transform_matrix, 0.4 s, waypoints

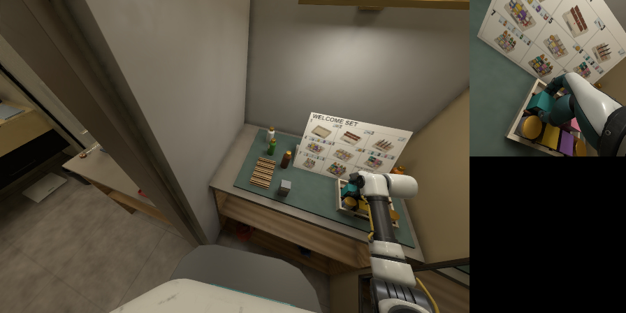R 519 -432 100, 0 -1 -100, 98 -18 0, 37, tips 15 20 124, 23 71 125, 6 72 125, -10 43 56, -22 42 51. Base. Camera 69 10 718, 65 13 -75, 20 -98 0
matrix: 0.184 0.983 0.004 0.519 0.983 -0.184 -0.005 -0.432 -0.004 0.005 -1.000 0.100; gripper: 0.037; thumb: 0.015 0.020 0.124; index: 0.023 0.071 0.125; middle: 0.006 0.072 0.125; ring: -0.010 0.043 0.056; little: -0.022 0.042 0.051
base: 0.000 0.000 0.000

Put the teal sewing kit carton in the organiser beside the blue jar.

matrix: 0.177 0.984 0.007 0.519 0.984 -0.177 -0.016 -0.433 -0.014 0.010 -1.000 0.099; gripper: 0.039; thumb: 0.015 0.017 0.124; index: 0.023 0.073 0.125; middle: 0.006 0.073 0.125; little: -0.021 0.041 0.051
